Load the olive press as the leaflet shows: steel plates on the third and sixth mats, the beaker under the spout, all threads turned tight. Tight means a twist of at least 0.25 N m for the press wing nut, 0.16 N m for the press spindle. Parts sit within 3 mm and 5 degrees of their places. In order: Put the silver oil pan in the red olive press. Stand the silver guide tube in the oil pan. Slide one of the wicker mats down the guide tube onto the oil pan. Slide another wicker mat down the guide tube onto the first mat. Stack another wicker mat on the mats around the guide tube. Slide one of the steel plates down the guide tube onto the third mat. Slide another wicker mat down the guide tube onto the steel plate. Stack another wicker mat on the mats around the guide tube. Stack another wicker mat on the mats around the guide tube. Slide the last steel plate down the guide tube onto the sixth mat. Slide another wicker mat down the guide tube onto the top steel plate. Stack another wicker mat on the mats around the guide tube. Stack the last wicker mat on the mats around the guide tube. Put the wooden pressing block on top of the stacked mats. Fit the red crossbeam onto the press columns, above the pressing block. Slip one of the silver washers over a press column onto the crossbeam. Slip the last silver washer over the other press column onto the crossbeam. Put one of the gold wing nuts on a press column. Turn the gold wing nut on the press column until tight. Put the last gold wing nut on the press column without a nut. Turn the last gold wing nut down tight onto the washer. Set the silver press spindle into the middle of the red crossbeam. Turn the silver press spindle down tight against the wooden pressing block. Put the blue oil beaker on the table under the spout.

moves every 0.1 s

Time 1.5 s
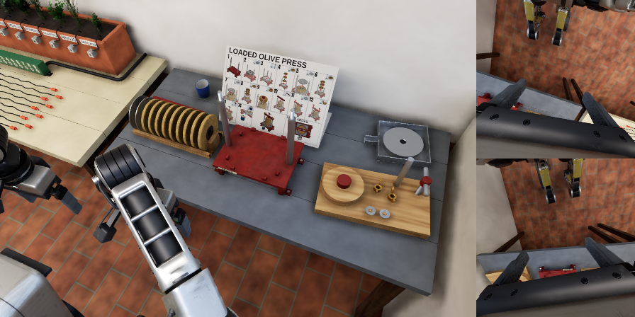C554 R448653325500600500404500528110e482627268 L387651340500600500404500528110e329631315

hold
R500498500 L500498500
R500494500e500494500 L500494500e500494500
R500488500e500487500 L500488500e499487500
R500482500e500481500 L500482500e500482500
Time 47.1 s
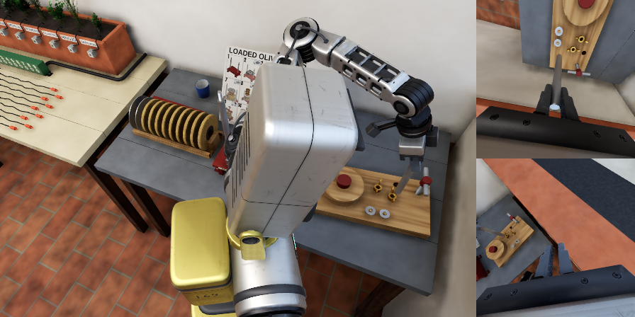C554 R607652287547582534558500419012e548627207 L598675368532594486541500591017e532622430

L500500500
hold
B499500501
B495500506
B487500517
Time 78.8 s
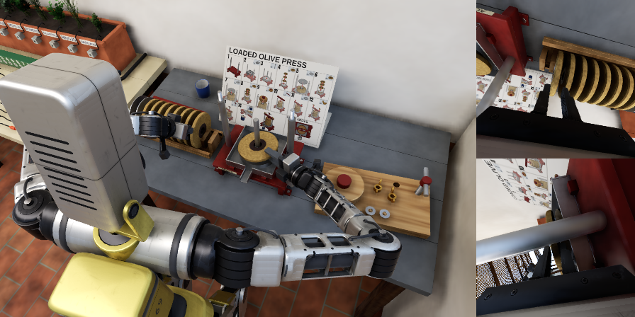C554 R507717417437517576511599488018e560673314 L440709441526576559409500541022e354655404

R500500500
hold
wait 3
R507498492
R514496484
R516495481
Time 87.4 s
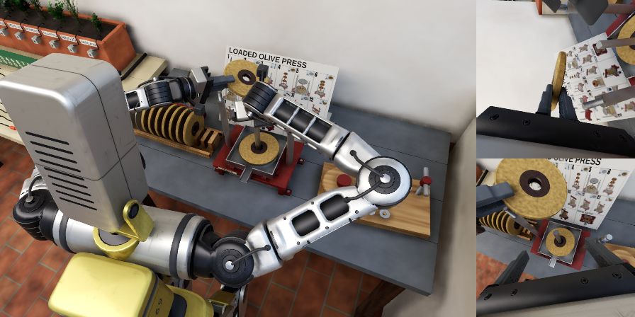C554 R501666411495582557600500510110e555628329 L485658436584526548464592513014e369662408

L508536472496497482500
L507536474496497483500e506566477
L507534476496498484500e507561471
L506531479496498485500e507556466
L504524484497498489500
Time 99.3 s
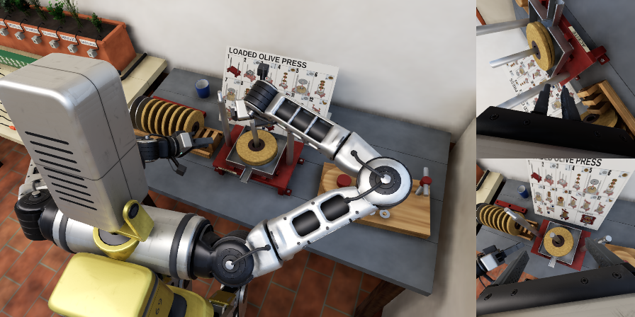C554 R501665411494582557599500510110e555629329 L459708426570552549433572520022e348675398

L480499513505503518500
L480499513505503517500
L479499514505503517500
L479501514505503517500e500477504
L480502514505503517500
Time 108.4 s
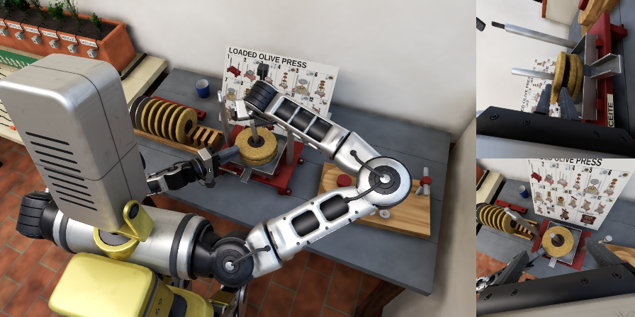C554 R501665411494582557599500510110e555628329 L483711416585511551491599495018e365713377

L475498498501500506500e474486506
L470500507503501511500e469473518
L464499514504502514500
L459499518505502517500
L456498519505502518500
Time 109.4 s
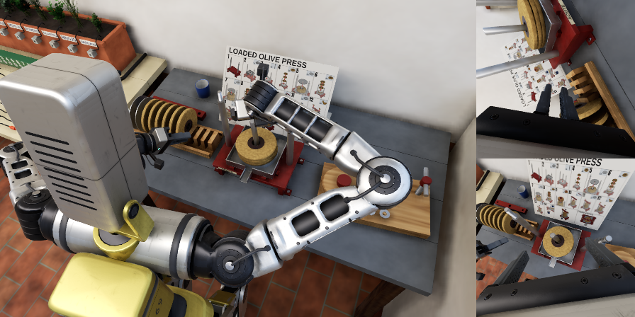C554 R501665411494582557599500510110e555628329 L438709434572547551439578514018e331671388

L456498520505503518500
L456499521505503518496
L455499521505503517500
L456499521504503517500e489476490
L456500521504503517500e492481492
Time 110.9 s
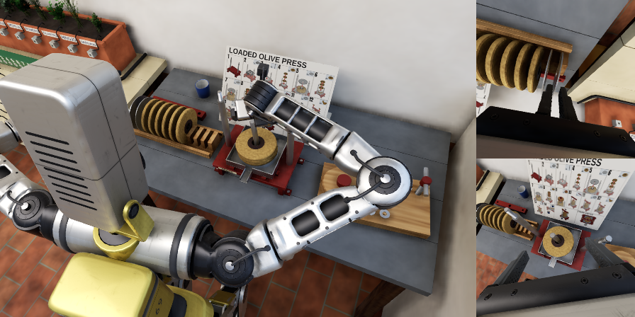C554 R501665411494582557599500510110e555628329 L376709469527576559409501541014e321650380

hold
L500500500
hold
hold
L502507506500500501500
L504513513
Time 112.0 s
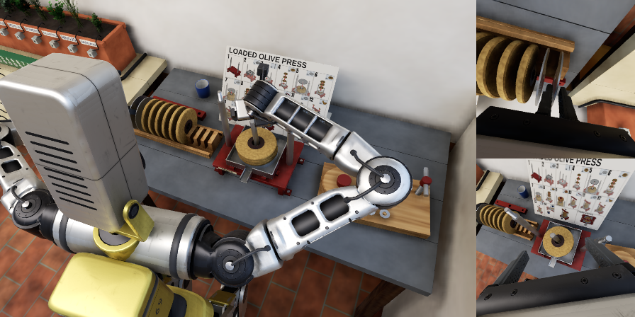C554 R501665411494582557599500510110e555628329 L379719478526577559409500541014e329651388

hold
L500500500
L500500500500500500486
hold
hold
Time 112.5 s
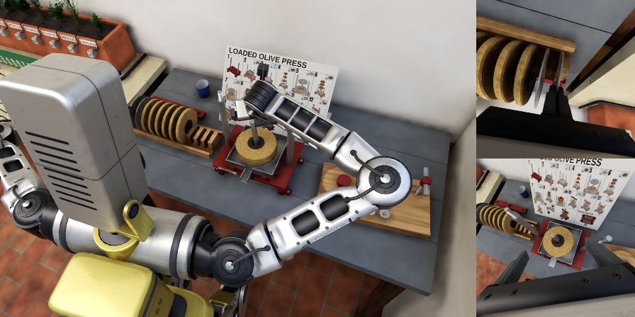C554 R501665411494582557599500510110e555628329 L379720478526577559409500541003e329652389

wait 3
L500498500
L500496500
L500494501
L500490501
L500478500
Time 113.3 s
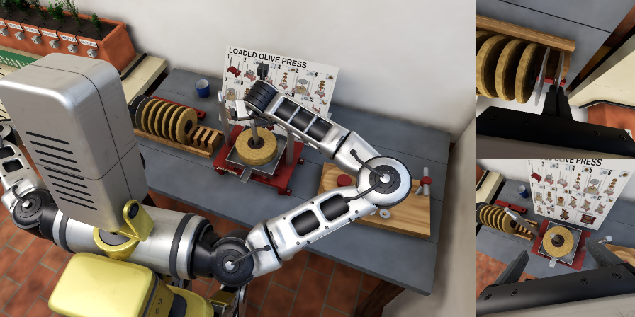C554 R501665412494582557599500510110e555628329 L380718478526577558409500541003e329651389

L500464500502500500500
L500454501503501500500
L500451501504502501500
L504449503505502501500e498485496
L510448504506503500500
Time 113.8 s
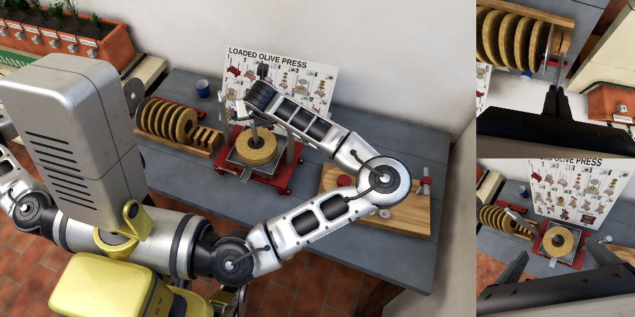C554 R501665412494582557599500510110e555628329 L380694479526575561410497543003e326645385

L522450503505503495500
L533456500502501489500
L541463497501501486500
L546467494500501485500e509490507
L548470492499500484500
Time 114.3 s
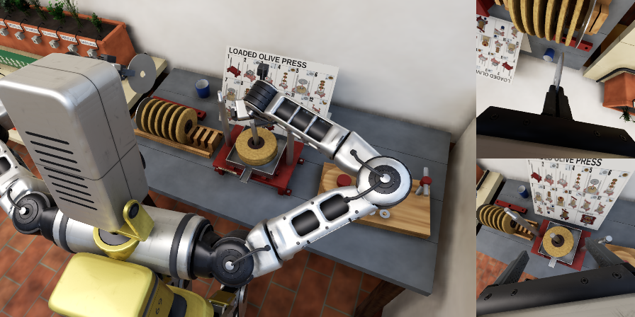C554 R501665412494582557599500510110e555628329 L396674478540567562411510545003e330639388

L550472490499500484500
L550475488499500484500
L550477487498500484500e512494509
L549478485498500483500e513492509
L550478484497500483500e514493509
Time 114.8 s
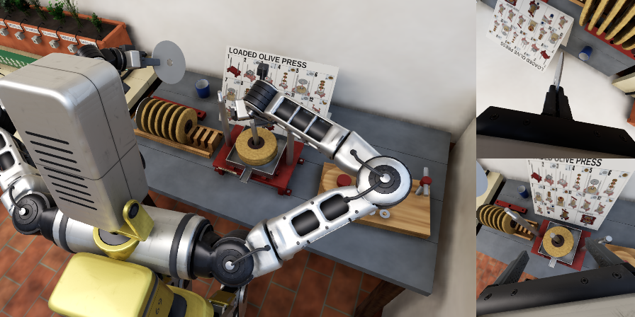C554 R501665412494582557599500510110e555628329 L426658470560554559420541544003e337635393

L550481483496500484500e516494510
L550483482496499484500e518495511
L550485480496499483500e518497511
L550488478495500483500e520500512
L549491476494500483500e521505513
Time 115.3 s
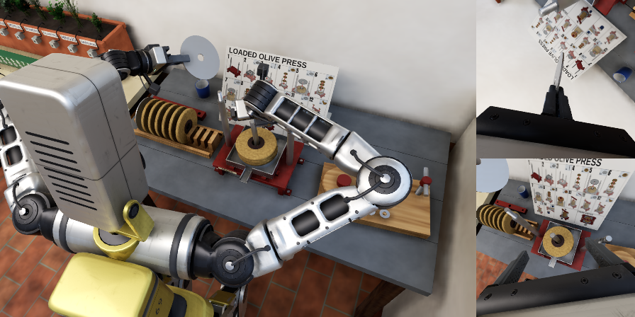C554 R501665411494582557599500510110e555628329 L451651460572541556434565538003e348633399

L548495475494499482500e522514515
L546502473494499482500
L544507471493499482500
L539514470493499482500
L534519470493500483500
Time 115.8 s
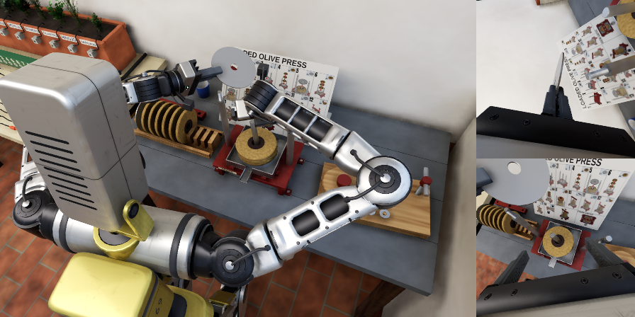C554 R501665411494582557599500510110e555628329 L478653443582522553460588525003e362649407

L527526470492500483500e521557502
L520531471492499482500e518561495
L514535473492499483500
L510536475492500484500
L507536476493500486500e509568469
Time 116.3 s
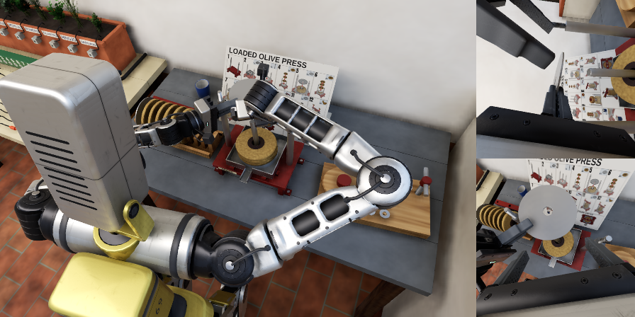C554 R501665411494582557599500510110e555628329 L488671427586505551490599508003e371683402

L504535478494500490500e508563463
L502527484496500494500e506545468
L501518490498501497500e503524480
L501509495
hold
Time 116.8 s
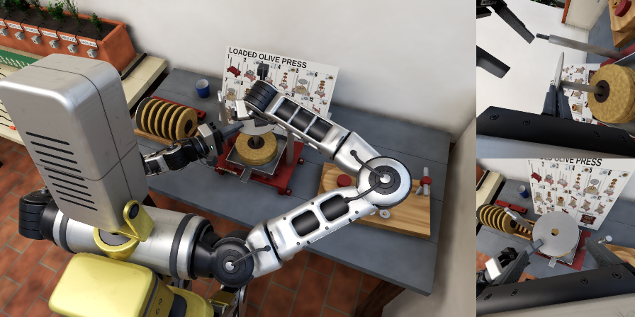C554 R501665411494582557599500510110e555628329 L489684420586500551499600500003e372704389

hold
hold
hold
L496500497500499499500
L492501494
L494504495
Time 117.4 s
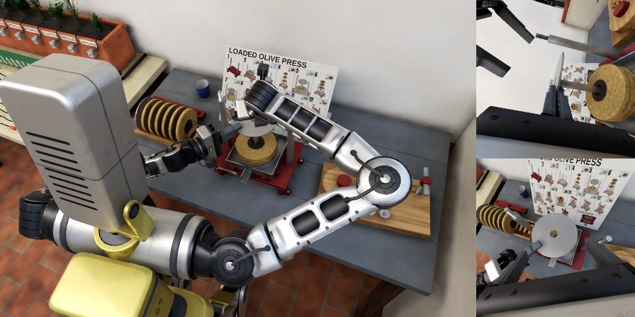C554 R501665411494582557599500510110e555628329 L488685418586501551499600500003e371705388

L498507499
L500510501
L501512501500500500500
L502520501499500502500
L503528501498500503500e501504495
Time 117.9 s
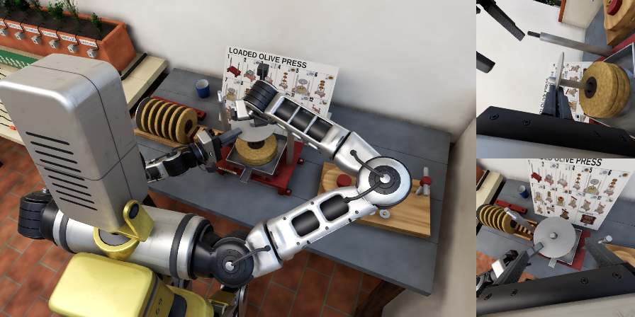C554 R501665411494582557599500510110e555628329 L488692419586502551498600499003e371707384

L504533502497500504500e501504495
L504532503497500504500
L503528502498500503500
L502522501498500503510
L502512501499500502509
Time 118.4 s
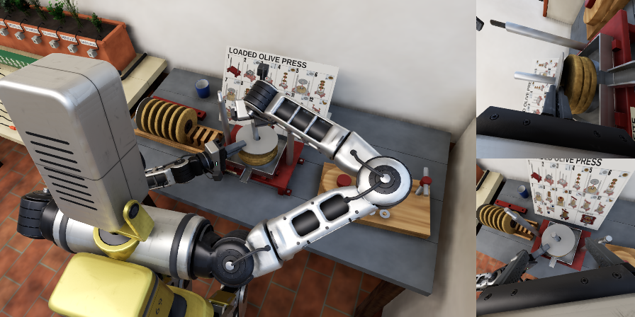C554 R501665411494582557599500510110e555628329 L489708420585512551490599494011e371710382

hold
hold
hold
hold
hold
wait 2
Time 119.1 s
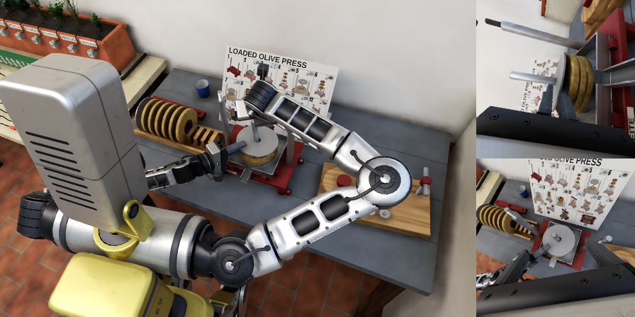C554 R501665411494582557599500510110e555628329 L490709420585512551489599494012e372710381

L490498493
L481497488
L478497486e478499494
L482499488500500499500
L489507493502500496500e491513477
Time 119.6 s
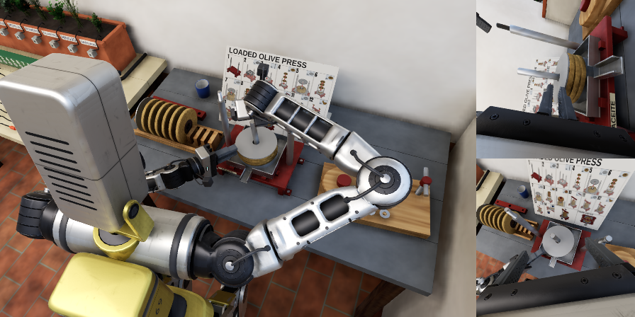C554 R501665411494582557599500510110e555628329 L481708415585512551490599494012e363711378

L496515499504500493500e502524462
L501518501505500493500e510525461
L503515502504500495500e513520466
L506509504
L508503505
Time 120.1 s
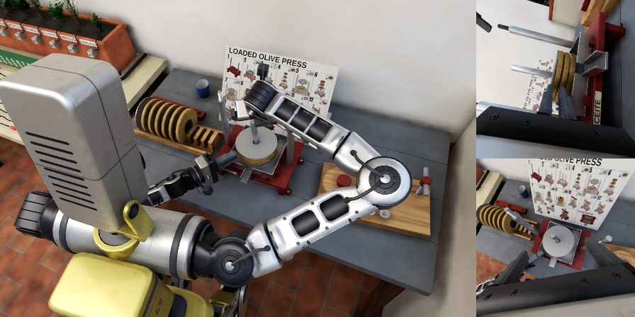C554 R501665411494582557599500510110e555628329 L482716415586500551500600500012e367721362

L508500505
L507500504
hold
hold
hold
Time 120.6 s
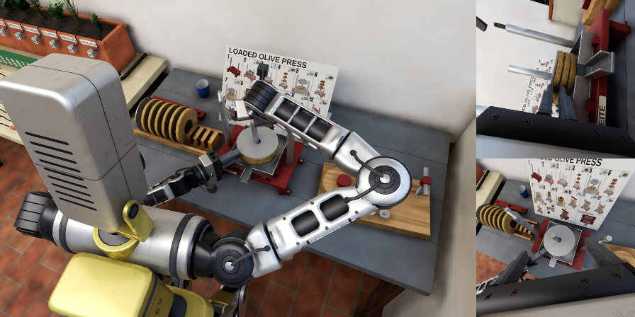C554 R501665411494582557599500510110e555628329 L484716417586500551500600500012e370721363

L490500494
L481500489
L480498492502501504500
L484496499503501510500
L484495506503502515500
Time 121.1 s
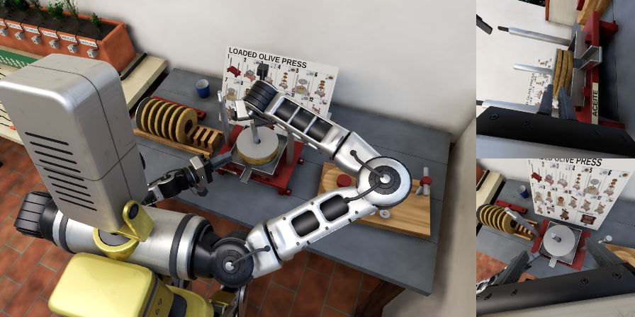C554 R501665411494582557599500510110e555628329 L476715414586505551493600503012e360717366

L481494509504503517510
L478493510505502518500
L478493510505502519500
L478493511504503519500
L478493512504503518500
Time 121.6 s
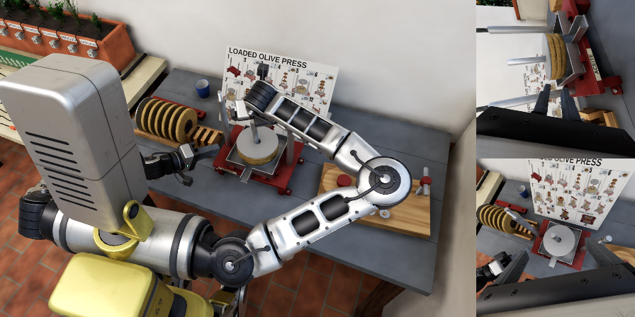C554 R501665411494582557599500510110e555628329 L465711420582529549460591513022e348695387

L478494512505502518500
L478494512505502518500e489458517
L478495513504503519500e491458515
L477495514504503519500e493464510
L477497514504502518500e494468507
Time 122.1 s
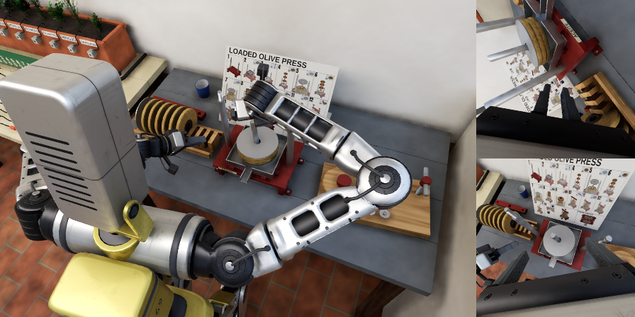C554 R501665411494582557599500510110e555628329 L452708427570551549433570524022e342673395

L477498514505502518500e496473505
L478500515505503518500
L478501516505503518500
L477501517505502519500
L477502517505502519500
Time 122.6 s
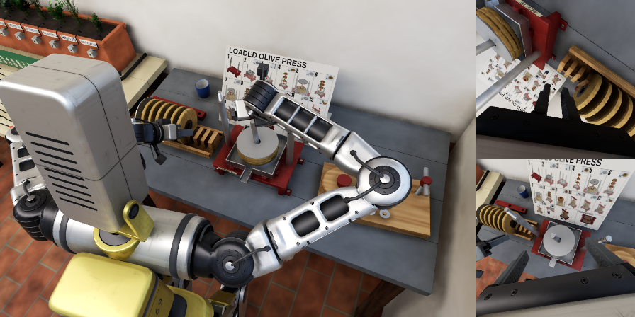C554 R501665411494582557599500510110e555628329 L440707436552567553415540533022e340661397

L478502517504502518500
L477502517504502518500
L478502516505503517500e504486503
L480502515505502516500
L485500512503501512500
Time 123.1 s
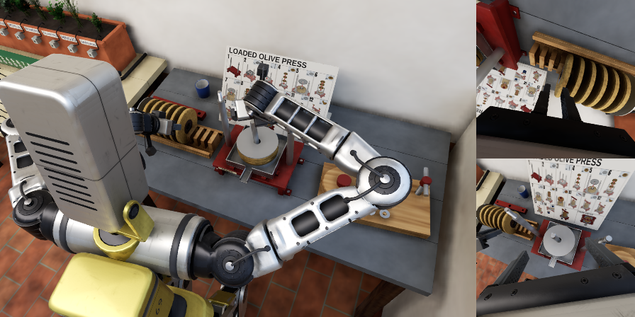C554 R501665411494582557599500510110e555628329 L428708446531575558408507540022e342654398

L490500508502501508500
hold
L499500501
hold
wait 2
L502508505
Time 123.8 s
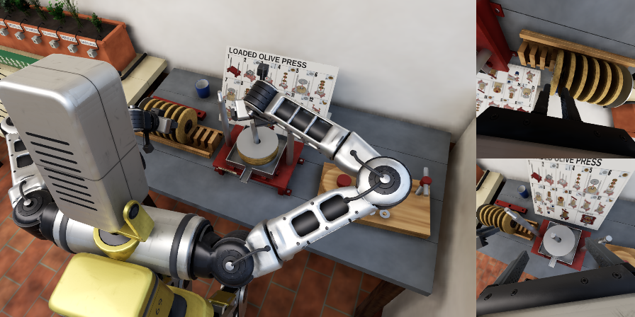C554 R501665411494582557599500510110e555628329 L426708448526576559409500541022e342653399

L504516510499501500500
L505519513
L505517513
L506516512
L505514511
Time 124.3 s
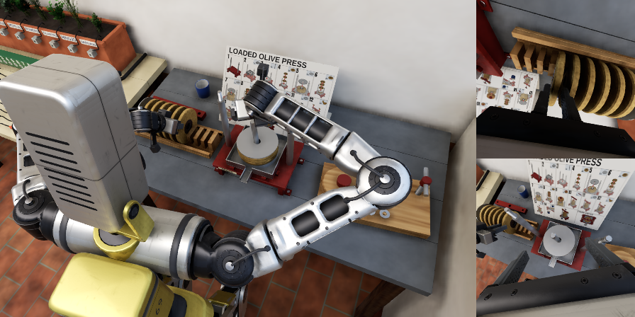C554 R501665411494582557599500510110e555628329 L428718454527577558409500541022e347658401

L503508506
L500502502
hold
L500500500500500500478
hold
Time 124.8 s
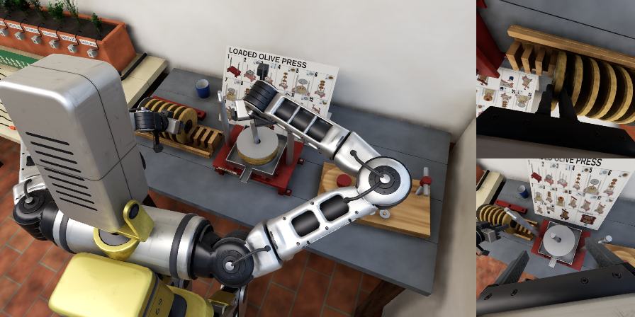C554 R501665411494582557599500510110e555628329 L429720456527577558409500541013e348659402

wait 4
L500498500
L500496500
L500494500
L500492500
L500480500
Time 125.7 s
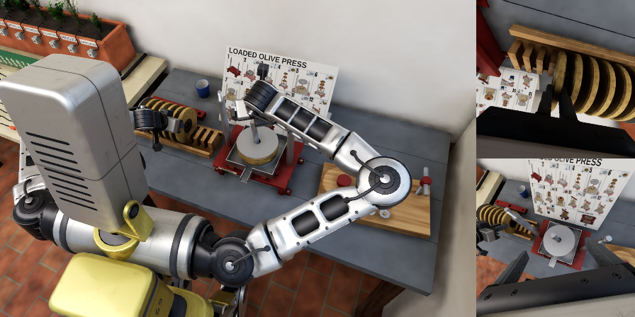C554 R501665411494582557599500510110e555628329 L429718456527577558409500541014e348658402

L500467500e496482499
L502459500500500497500e496480497
L505458501500500493500e493485496
L513457502499500488500e496487497
L520456503498499484500
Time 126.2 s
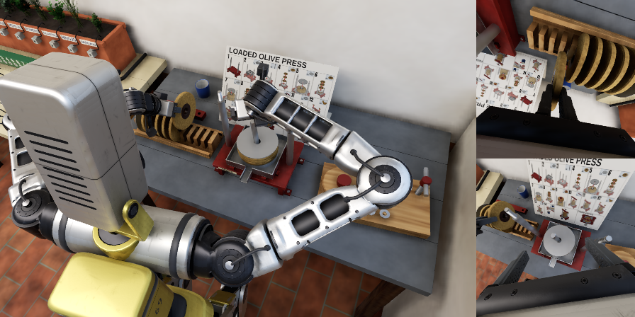C554 R501665411494582557599500510110e555628329 L431699456532575557409507541014e346649401

L525455504497499483500
L527455504497499482500
L529457503497498482500
L531458502497498482500e511492505
L532458501497498483500
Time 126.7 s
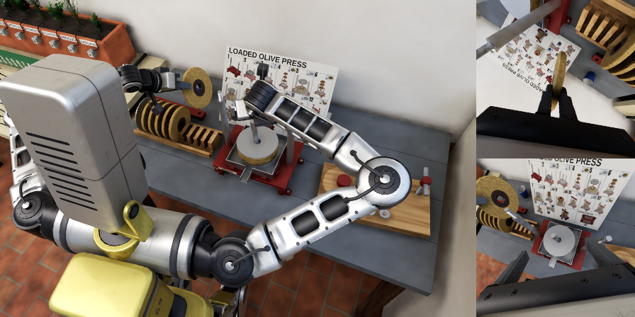C554 R501665411494582557599500510110e555628329 L447673457556564553417542536014e350645402

L532458500497499483500
L534460498496499482500
L535462497496498482500
L538465493496498482500
L539471488496498483500e520497506
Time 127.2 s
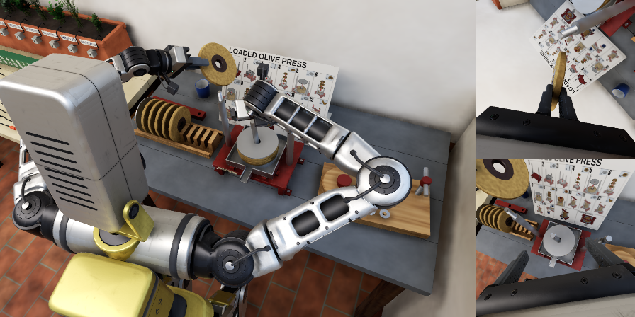C554 R501665411494582557599500510110e555628329 L467652455573547550435570529014e360643406

L539484480496498483500e520502506
L536497474496498483500
L530513471495498483500
L523525469494498482500
L516532469494499482500
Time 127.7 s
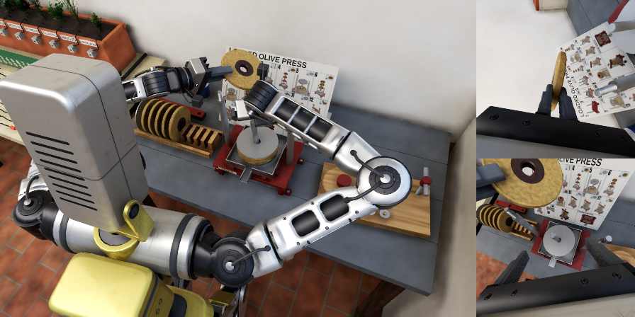C554 R501665411494582557599500510110e555628329 L484653441582528549459590518014e369654408

L512535471494499483500
L509537472494498483500
L507538473494497483500e506568478
L505536475495498484500
L504533478495499486500
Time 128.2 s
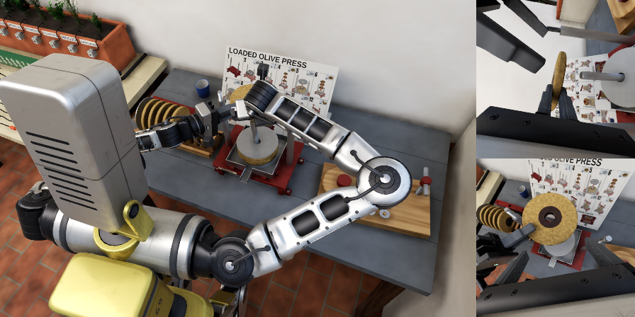C554 R501665411494582557599500510110e555628329 L488674425586507550489599505014e372690399

L503525483496499490500
L502516489498499493500
L500507495
L500503499
hold
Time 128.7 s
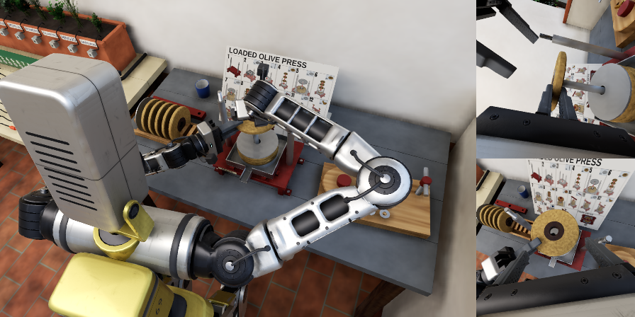C554 R501665411494582557599500510110e555628329 L489682420586500551500600500014e373703389

hold
L500499499500500499500
hold
L500499500
hold
hold
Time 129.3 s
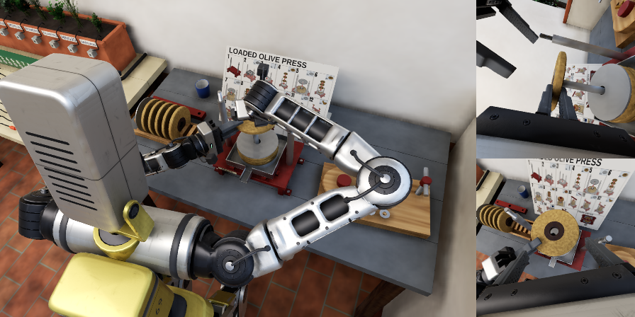C554 R501665411494582557599500510110e555628329 L489682420586500551500600500014e373704389

hold
L497504497
L495509495e494503495
L496514497e495505493
L499519499500500500500
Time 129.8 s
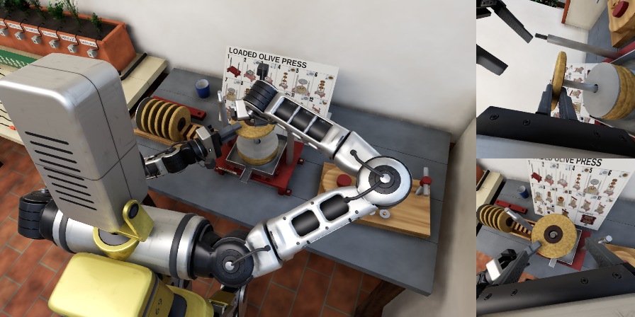C554 R501665411494582557599500510110e555628329 L488687419586500551500600500014e371705387

L501525501499500502500
L503528502498500503500
L503530502498500504500
L503531502498500504500
L503527502498500504500e502502498
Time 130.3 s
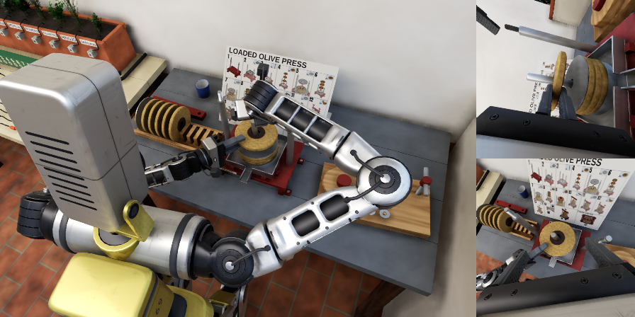C554 R501665411494582557599500510110e555628329 L489703420586508551493600496014e371710382

L503522502498500504510
L501512502498499502504
L500504500
L500500500500500500500
hold
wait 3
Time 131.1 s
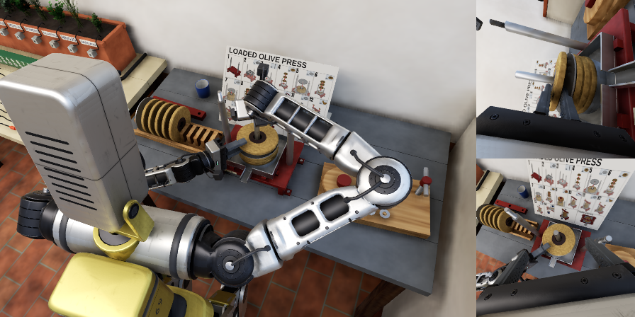C554 R501665411494582557599500510110e555628329 L490707420585511551490599495018e372710382

L490499494
L482498489
L479497487
L481497488500500501500
L482499495502501506500
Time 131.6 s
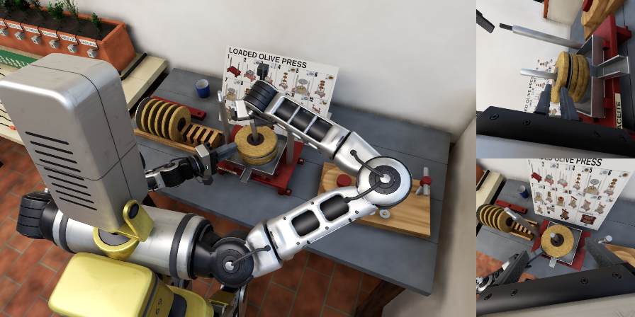C554 R501665411494582557599500510110e555628329 L481706415585512551490599495018e363710379

L482501502504502511500e480477518
L479501508504503514500e478467524
L476502510504503516504e477463524
L474502511505503517500e478462521
L474502512505503517500e480462517
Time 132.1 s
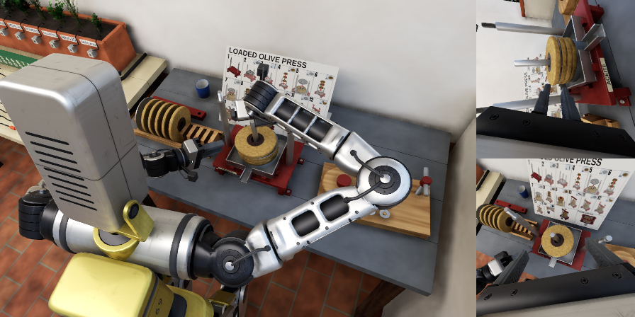C554 R501665411494582557599500510110e555628329 L470707419583527549467594503022e352693390

L474501513505503517500
L474501513505503517500
L474501513505503517500
L474501514505503517500
L474501514505503518500
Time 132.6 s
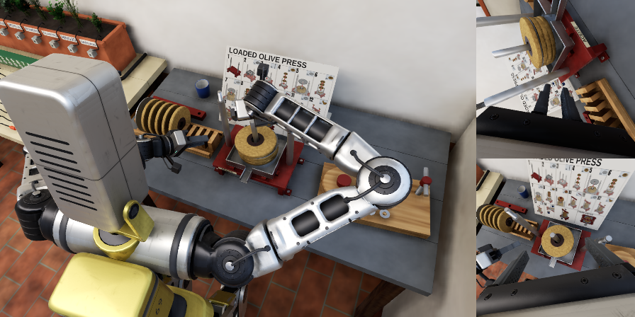C554 R501665411494582557599500510110e555628329 L455707427572549549437576517022e343675395

L474502515505503518500e491468504
L474502515505504517500
L474501515505503517500
L474501515504503517500
L474501516505503517500
